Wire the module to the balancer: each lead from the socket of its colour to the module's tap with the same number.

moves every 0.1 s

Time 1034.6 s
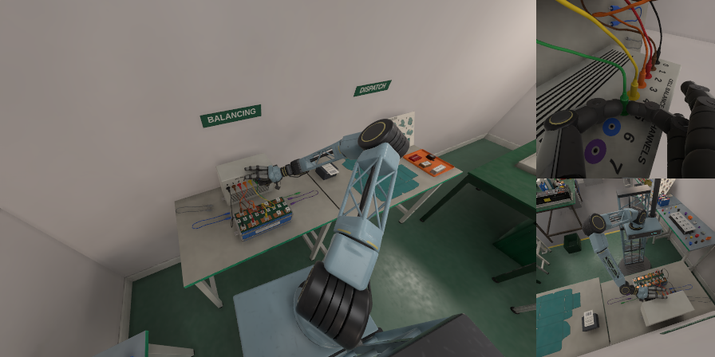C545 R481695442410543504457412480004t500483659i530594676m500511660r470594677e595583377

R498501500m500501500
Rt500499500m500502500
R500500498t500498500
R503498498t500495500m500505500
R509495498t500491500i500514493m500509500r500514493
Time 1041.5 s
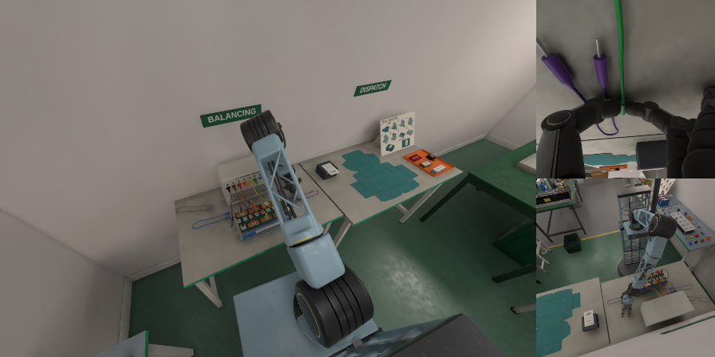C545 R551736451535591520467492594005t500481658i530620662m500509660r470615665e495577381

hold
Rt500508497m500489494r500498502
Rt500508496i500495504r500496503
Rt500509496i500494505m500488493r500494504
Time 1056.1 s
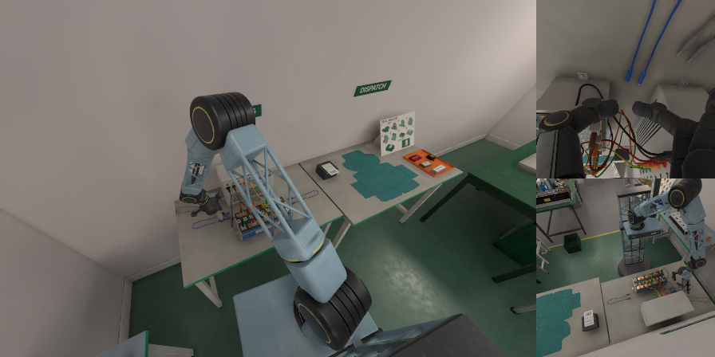C545 R437711396529592526449492585019t500478658i530625657m500520660r470625657e474549348

R504540515502498497500
R503527508
R502513504501500500500e495510505
hold
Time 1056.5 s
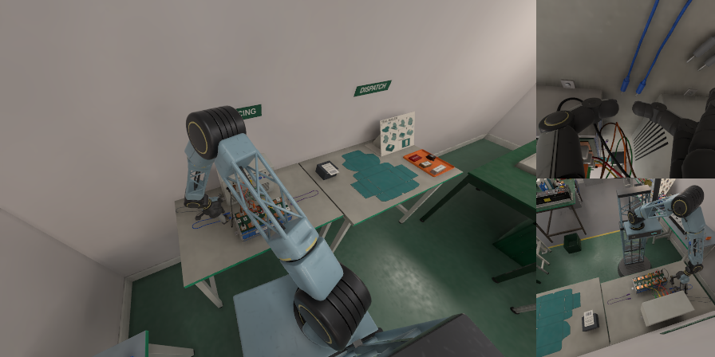C545 R437721400531591528447492585019t500478658i530625657m500520660r470625657e468559352

hold
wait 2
R501500500
hold
R501500500
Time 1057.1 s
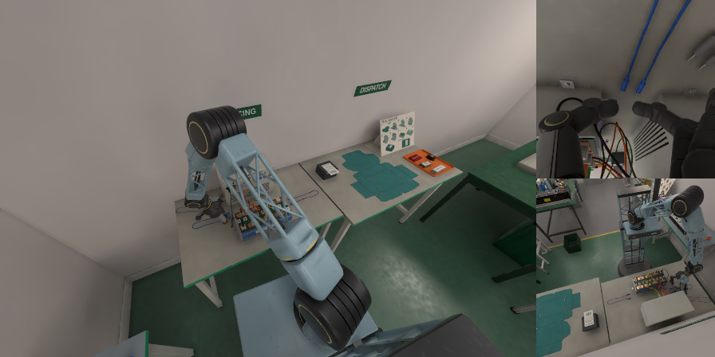C545 R438721400531591528447492585019t500478658i530625657m500520660r470625657e468559352

hold
hold
R501500500
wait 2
R501507501501500500500
R501516503502500501500
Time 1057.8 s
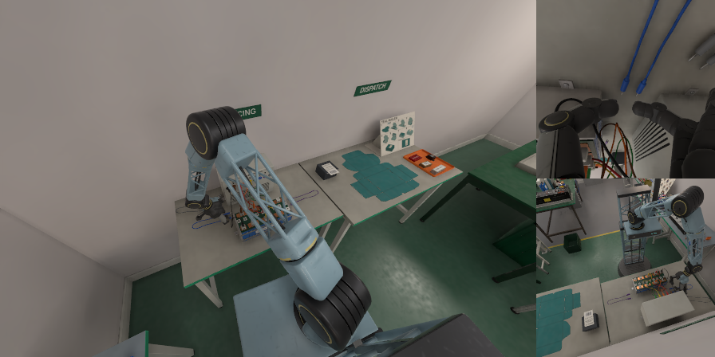C545 R438723400531591529448491585019t500478658i530625657m500520660r470625657e467560352

R502525504502501502500
R502528504502501503500
R502525503502501502500
R500519502
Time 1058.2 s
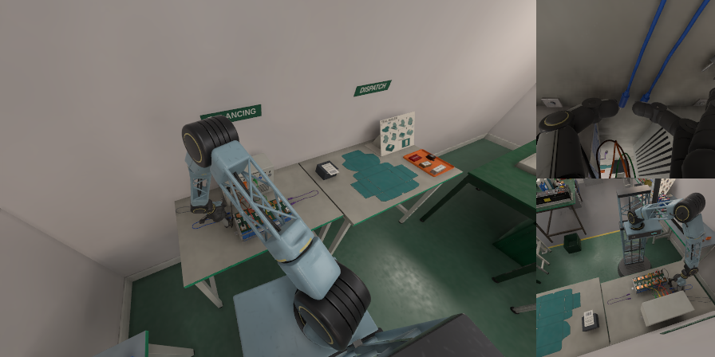C545 R439733402529591531449488585019t500478658i530625657m500520660r470625657e462567353

R500512501501500501500
R500508500
hold
hold
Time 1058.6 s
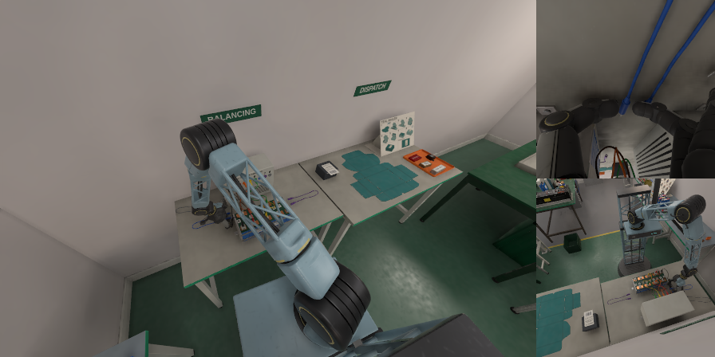C545 R439736402528591531449487585018t500479657i530625657m500520660r470625657e460569353

R500502500
Rt500499501
hold
Rm500499500
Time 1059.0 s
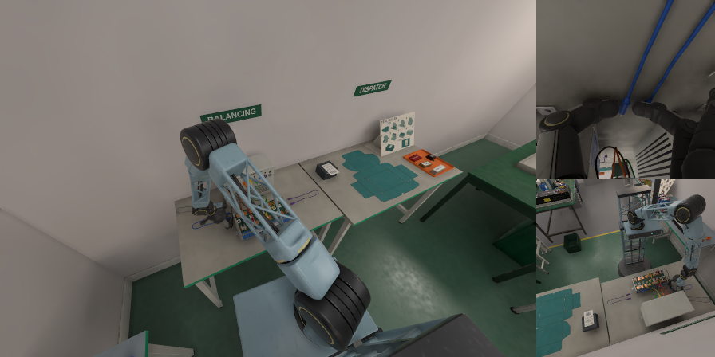C545 R439736402528591531449487585018t500479657i530625657m500520660r470625657e460569353

Rt500503501m500495500
R500501500t500504501
Rm500495500
Rt500504501m500495500
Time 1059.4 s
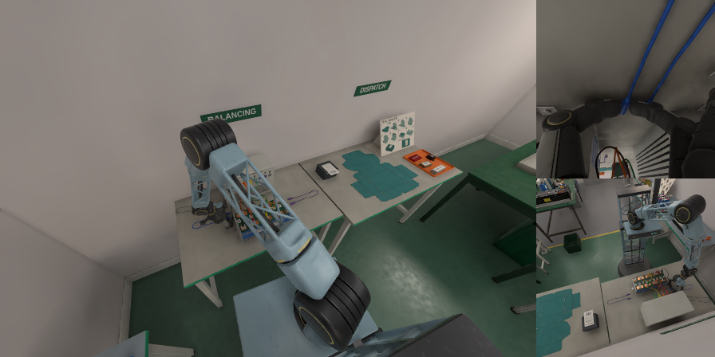C545 R439736402528591531449487585010t500482657i530625657m500515660r470625657e461569353

Rm500495500
Rt500503500m500501500
Rt500501499i500499501m500496498
Rt500508494i500495504m500485491r500497503
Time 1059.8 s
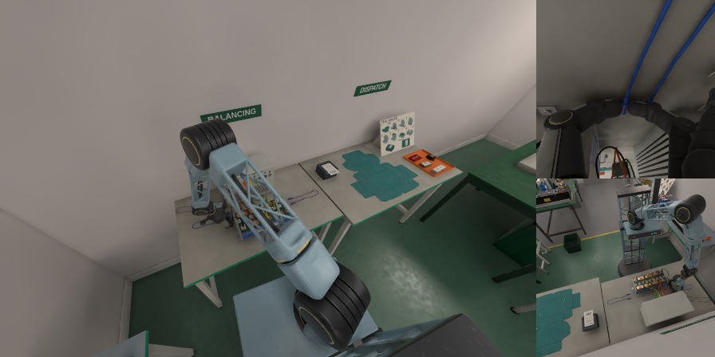C545 R439736402528591531449487585006t500483657i530624657m500512659r470625657e461569353

Rt500514491i500493506m500475484r500493506
Rt500517489i500493506m500473481r500491508
Rt500518489i500492506m500472481r500492506
Rt500519488i500492506r500492506
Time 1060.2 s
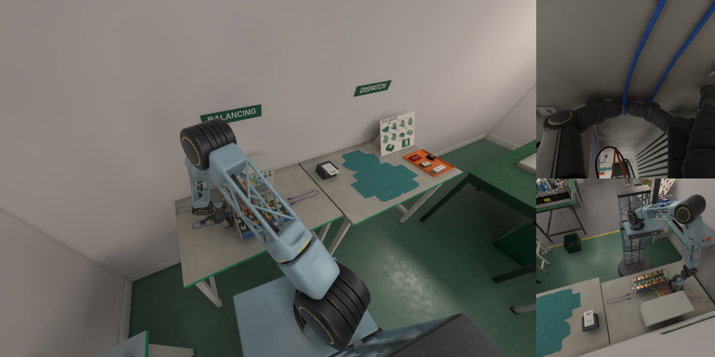C545 R439736402528591531449487585005t500483658i530615665m500511659r470613667e460569353

Ri500492506r500493505
Ri500492505
Ri500492505
hold
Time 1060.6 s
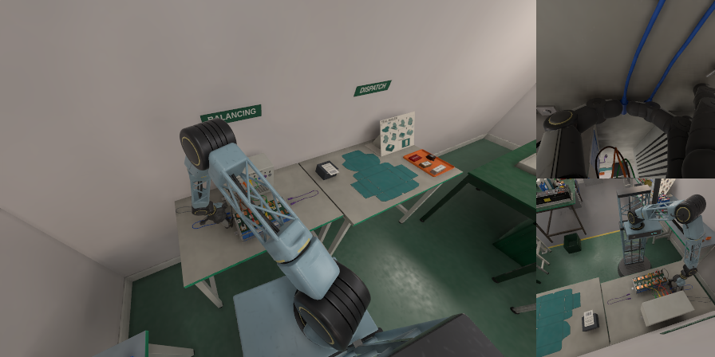C545 R439736402528591531449486585005t500483658i530609669m500511660r470607671e460569353

Ri500492505r500501499
hold
hold
R501495500e505498503
R501487500e510491502
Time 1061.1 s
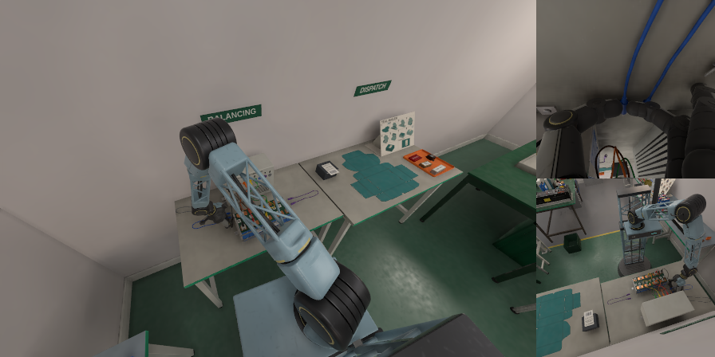C545 R439734402528591532449486585004t500483658i530605672m500511660r470604673e461568353

R500470501499499500500t500518488m500474483e518477499
R497452501499498501500t500518487m500474482e526464494
R494434501498497503500t500519486i500499500m500473480
R493424501498495504500t500518487i500499500m500474481r500504497
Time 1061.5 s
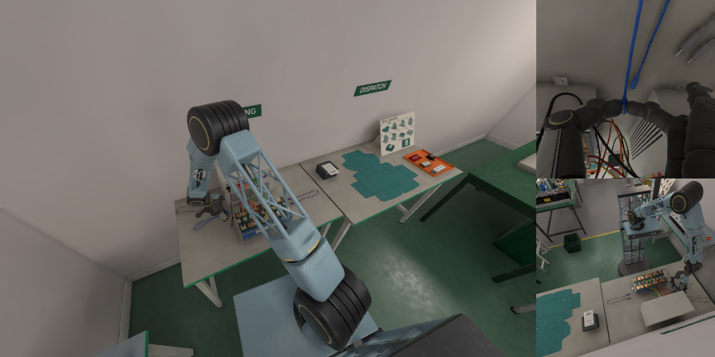C545 R437714402524592531446486583004t500483658i530601674m500511660r470603673e470555350

R492417502497494505500t500519486i500498501m500473480
R491413501497494505500i500497501r500505497e552449481
R490410502497494505500i500496501e553453479
R490409502497493505500e551457476
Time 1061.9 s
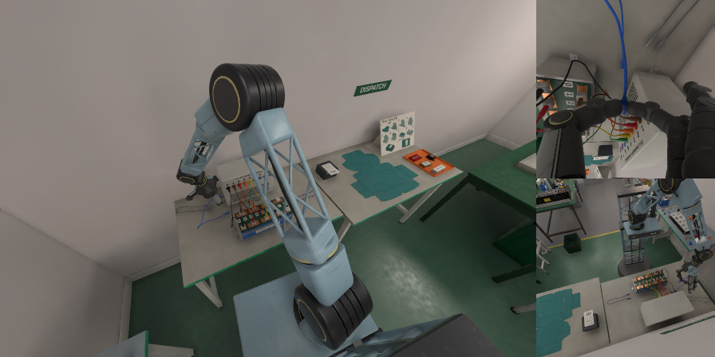C545 R433679402515594530440484578004t500483658i530597675m500511660r470606672e490534342

R489408502497493505500i500497501e548462474
R489407502497493505500
R489407502497493506500
R490407502498493506500
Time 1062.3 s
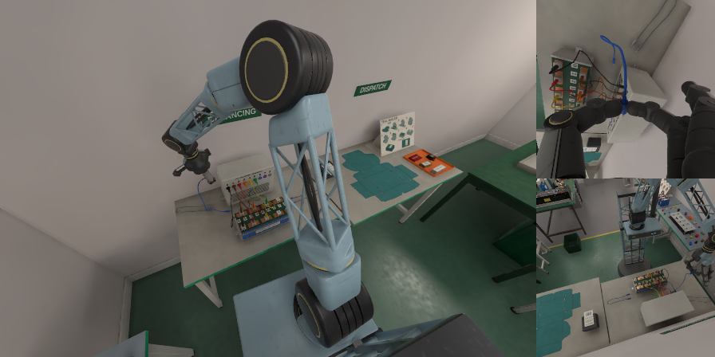C545 R429643403504596528433482572004t500483658i530595676m500511660r470607671e508520330

R490407502498493506500
R489407502498493506500
R489408503498493506500
R490408503499493506500
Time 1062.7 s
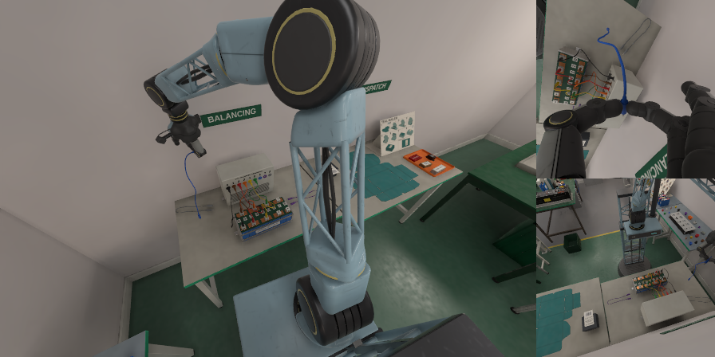C545 R424606403494596526428478566004t500483658i530595676m500511660r470607671e518513319

R497415505499493506500e516493487
R507424508499493506500
R528443517499493506500
R546460523499493506500
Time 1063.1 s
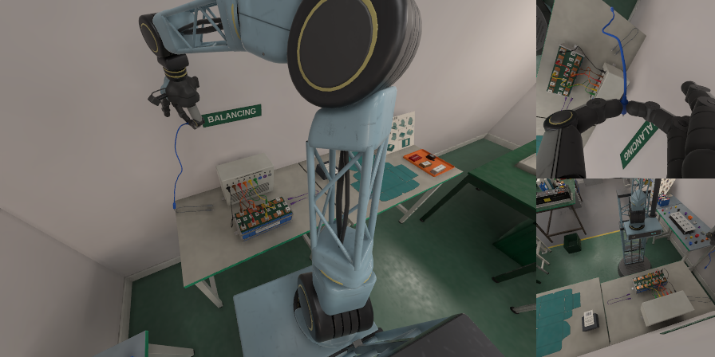C545 R430579407484596524424472558004t500483658i530595676m500511660r470608671e525510313

R561479528499493505500
R569491531500494505500
R573499533500494505500
R576501533500494506500
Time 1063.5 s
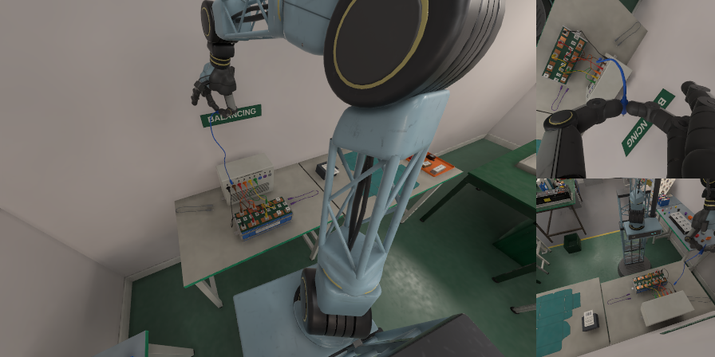C545 R457575419474594522421467551004t500483658i530595676m500511660r470608671e534507306

R579500534500494505500
R582500536501494505500
R584500537501494505500
R586501537501494506500
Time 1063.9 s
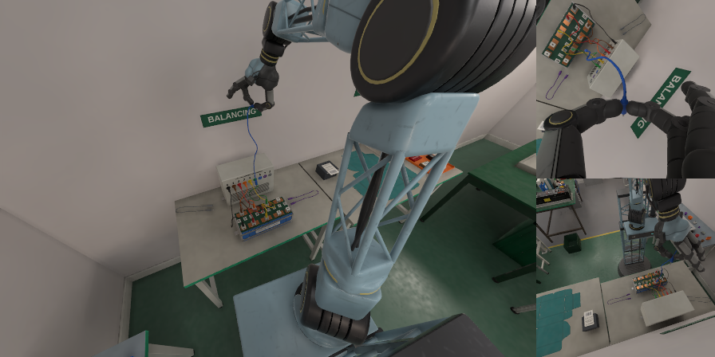C545 R490575433465592520420460544004t500483658i530595676m500511660r470608671e542507307

R586501537501493506500
R586501537501493506500m500473482
R585501537501494506500
R586501537501494506500
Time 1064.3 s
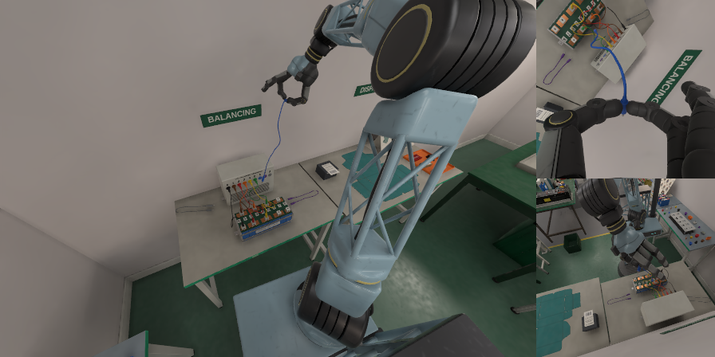C545 R524575448455588517420452536004t500483658i530595676m500511660r470608671e554512319

R584502536502494506500
R578503535502494505500
R571505533502495505500
R558515534502495506500
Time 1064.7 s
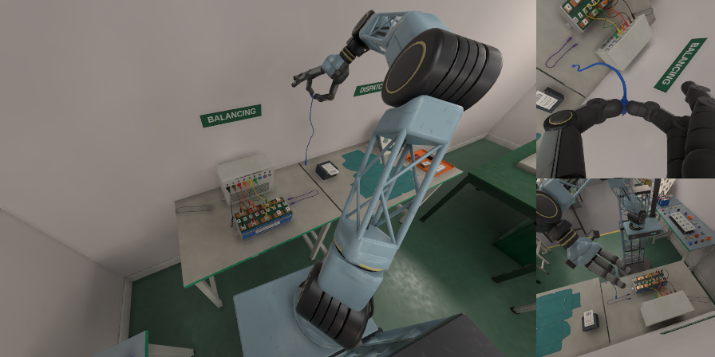C545 R554576461447583515421445527004t500483658i530595676m500511660r470608671e571523335

R547528535502495506500
R530545538502494506500
R515559540502494506500
R502569539503495506500
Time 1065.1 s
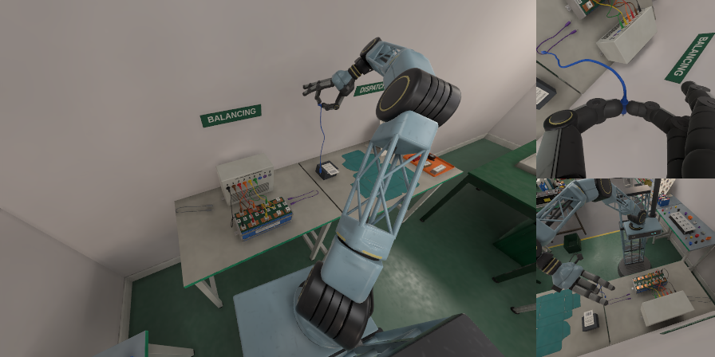C545 R566595476438578512425437519004t500483658i530595676m500511660r470608671e584542353

R496571538503496506500
R492571532503496506500
R486571522504495506500
R478569507504495506500
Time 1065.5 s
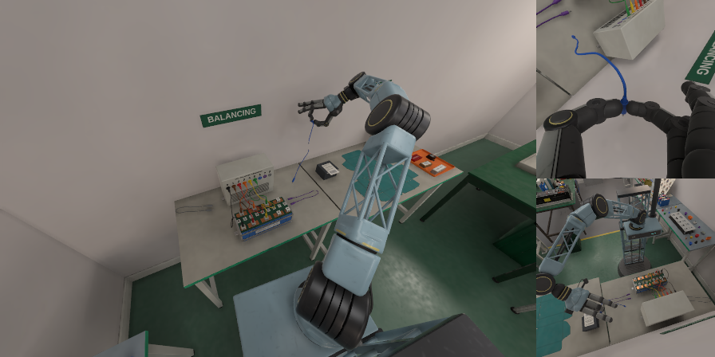C545 R562624488431571510429430511004t500483658i530595676m500511660r470608671e589560366

R469559487504496506500
R463552471503496506500
R459547460504496505500
R457546454504496505500
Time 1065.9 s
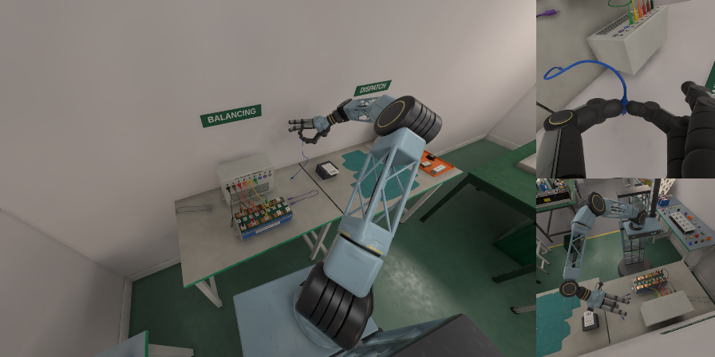C545 R547645477425565510435424503004t500483658i530595676m500511660r470608671e595560363

R453547449504496506500
R450549445503496507500
R448552443503495507500
R447552443504495507500
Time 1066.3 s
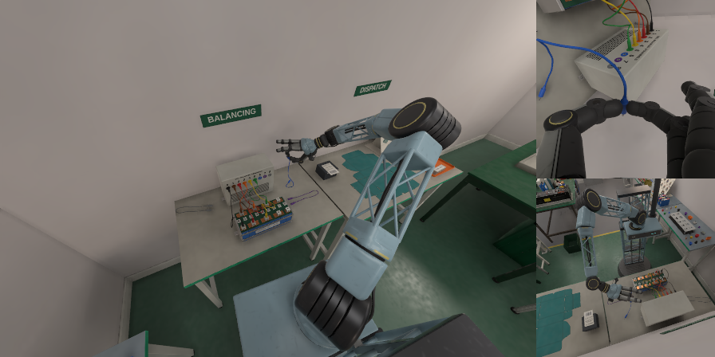C545 R528665456418557508443418495004t500483658i530595676m500511660r470608671e602559358

R447553442504495507500
R448553442504496507500e523530504
R450550448503496506500e521537508
R453545456503496505500e519542511
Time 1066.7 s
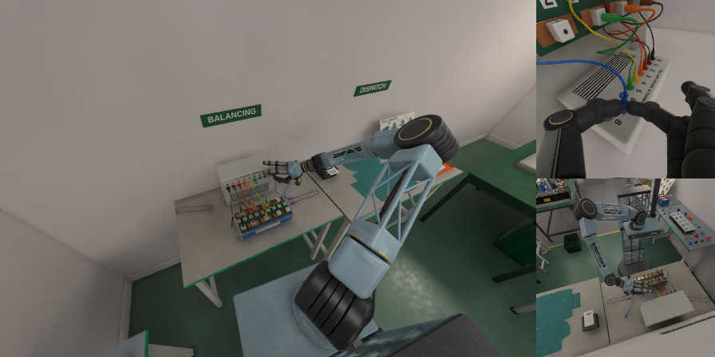C545 R507686435413548506451414488004t500483658i530595676m500511660r470608671e612571359

R461535470502496504500e513540513
R470524485502497503500e504531514
R479513499e497518512
R488505506500500501500t500518487i500499501m500476484e494508509
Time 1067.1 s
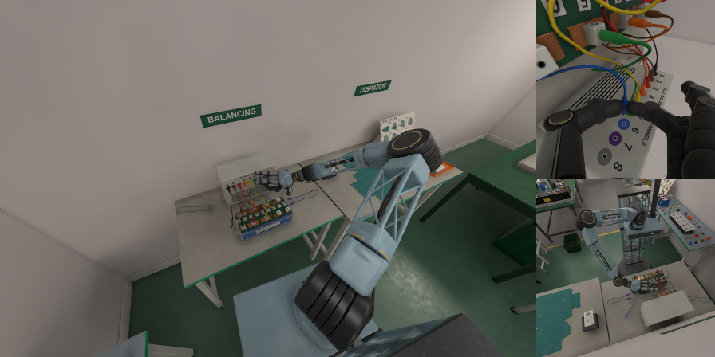C545 R496695430411545505455412484004t500483658i530595676m500511660r470608671e615585364

R496501506t500515489i500495502m500481488r500498501e495502505
R499500503500500500500t500511492i500494503m500486492r500497502e497500502
R499500500t500510493i500497501m500488494r500499501
Ri500501500
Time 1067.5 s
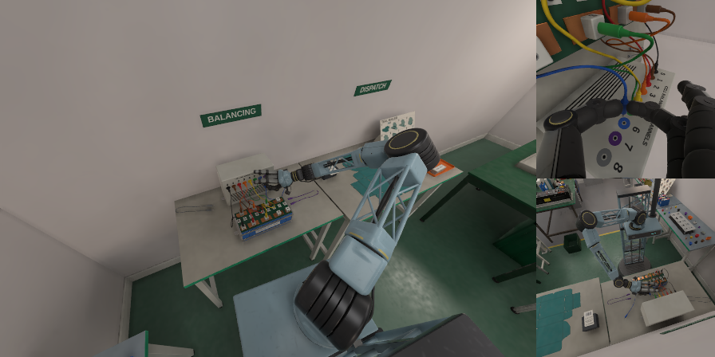C545 R495694431411545505455412484004t500484658i530590678m500511661r470606672e614585365

Ri500503499m500488493r500501499
hold
Ri500502499r500503498
hold
hold
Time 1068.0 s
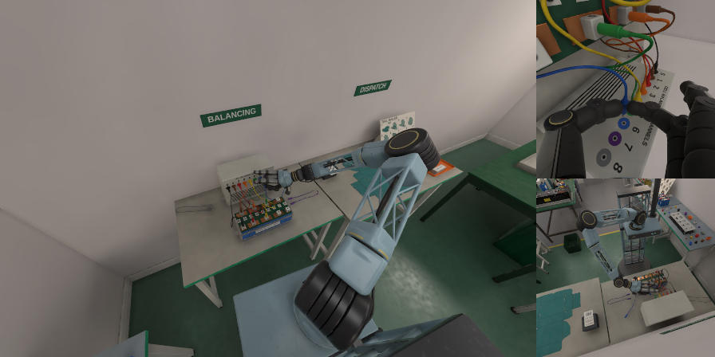C545 R495694431411545505455412484004t500484658i530593677m500511661r470604673e614585365

R497500505501498500500
R495500510501496501500
R493501516502494501500
R493501518502494501500
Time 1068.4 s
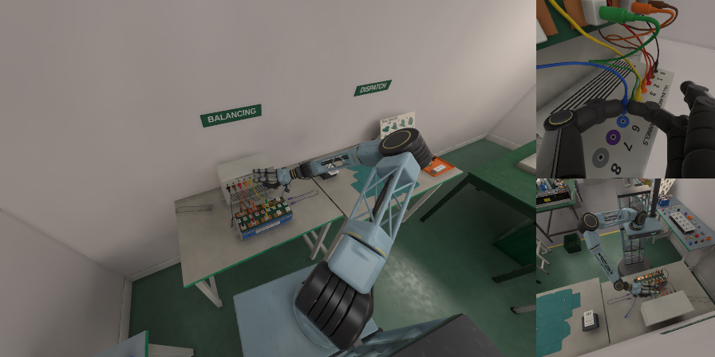C545 R494695436410544500457412480004t500484658i530594677m500511661r470604673e610587368

R492500517502495501500
R493500513
R496500509
R498499506
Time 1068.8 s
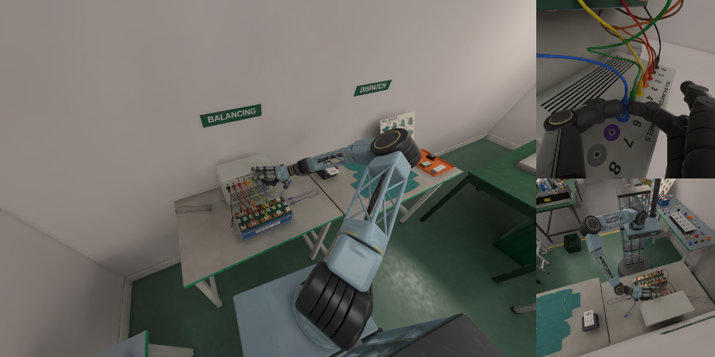C545 R491695441410543498458412477004t500484657i530594677m500511661r470604673e606589373

R498499503i500501499m500485491
Rt500511493m500482488r500504497
Rt500513492m500479485
Rt500515491m500476483
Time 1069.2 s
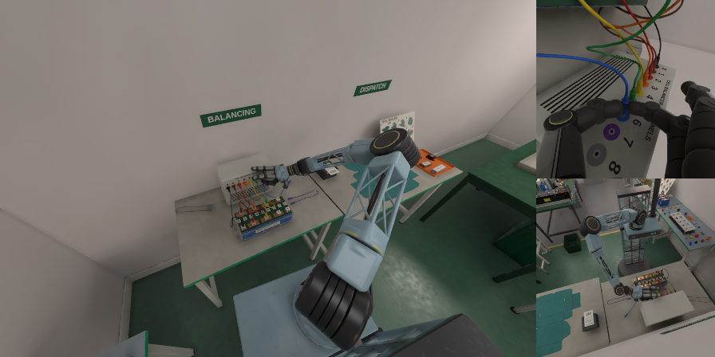C545 R491695441410543498458412478004t500484657i530594676m500512662r470603673e606589373

Rt500516490m500474481
Rt500518488m500471478r500505497
hold
R498500503
R496500506
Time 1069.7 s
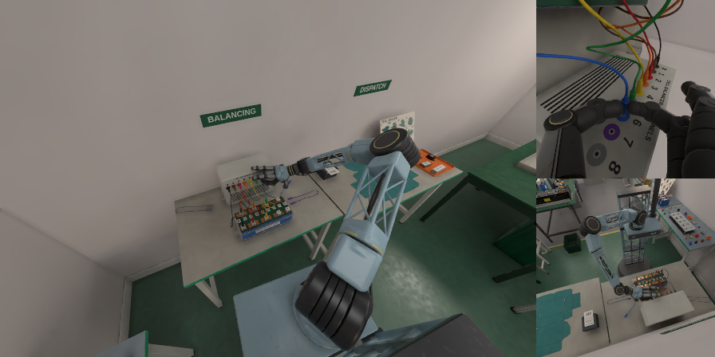C545 R491695441410543498458412478004t500484657i530595676m500512662r470607671e606589373

R495500508
R495500507
R495499508
R494500510
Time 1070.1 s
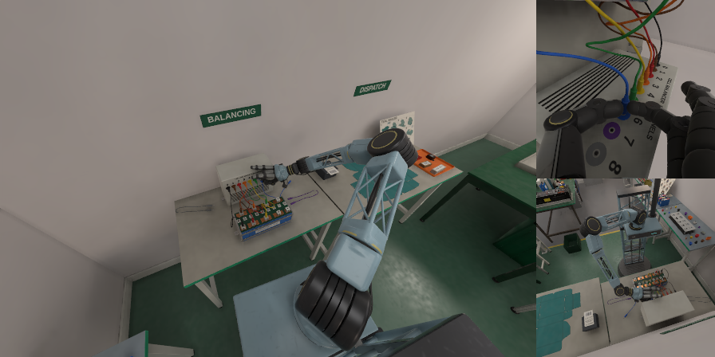C545 R490695443410543498458412478004t500484657i530595676m500512662r470608671e604590374

R494500508
hold
hold
hold
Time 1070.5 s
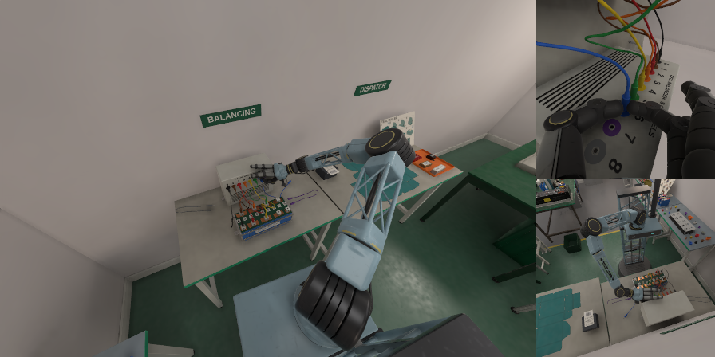C545 R490695445410543498458412478004t500484657i530595676m500512662r470608671e604591375

hold
hold
Rt500516490m500472479
Rt500508496m500485491
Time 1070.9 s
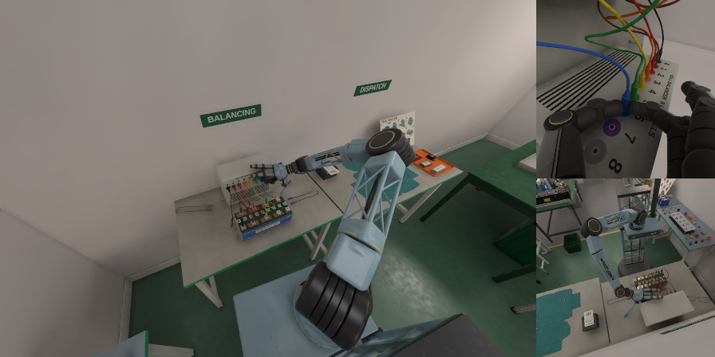C545 R490695445410543498458412478004t500484657i530595676m500512662r470608671e604591375

R498500500t500499500m500499500
Rm500501500
hold
R498500499t500499500m500502501
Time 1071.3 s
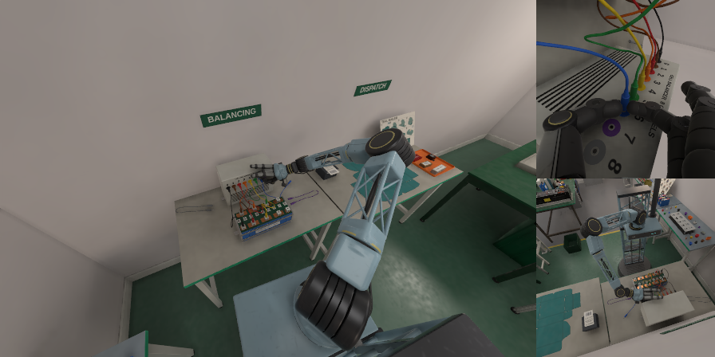C545 R489695445410543498458412477006t500483657i530595676m500512661r470608671e604591375

Rt500498500i500502499m500503500r500501499
R499500496499502500500t500494500i500506498m500507500r500503498
R498501494498505499500t500494500i500515492m500506499r500507495
R498501493498507499500i500517490m500504499r500514489
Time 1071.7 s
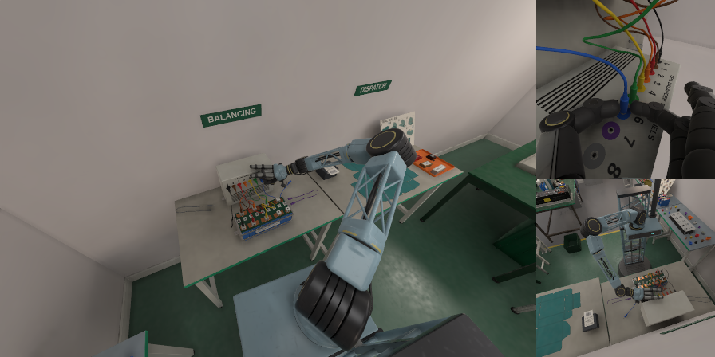C545 R489695444410544500457412480016t500479657i530601673m500518661r470609670e605590374

R498501493498507499500t500499501i500516490m500501499r500511491
R500501495t500502500i500514490r500507494
Rt500503501i500511492r500506495
Ri500508494
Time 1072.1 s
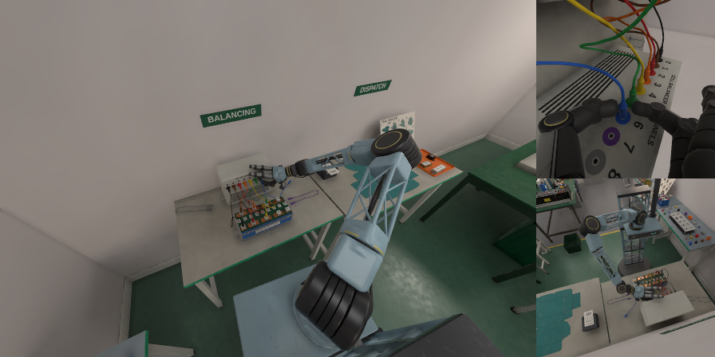C545 R488695442411544505455412484017t500478658i530620661m500519660r470615666e607589372

hold
Rt500501500i500502498
Rt500499500m500496500r500509493
Rm500495500
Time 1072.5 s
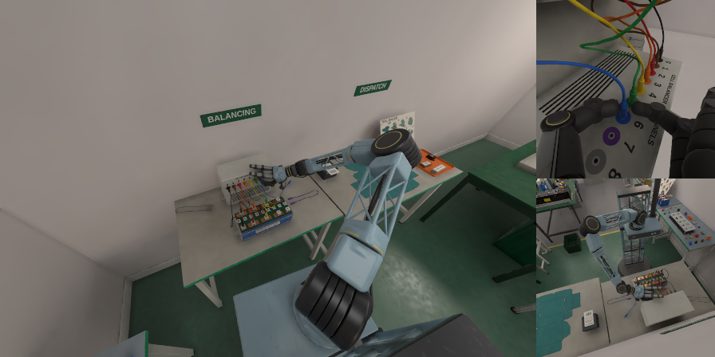C545 R488695442410544505455412484015t500479658i530623659m500518660r470618663e607589372

Rm500495500
Rm500494500
Rm500494500
Rm500494500
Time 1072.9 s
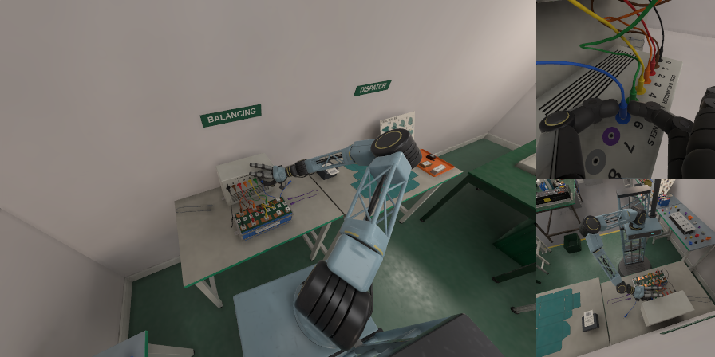C545 R488695442410544505456412484010t500478658i530622659m500512661r470624657e607589372

Rt500505498i500502498m500495497r500499501
Rt500512494i500499501m500485489r500494505
Rt500519489i500495504m500476481r500493506
Rt500519489i500492506m500474480r500492506
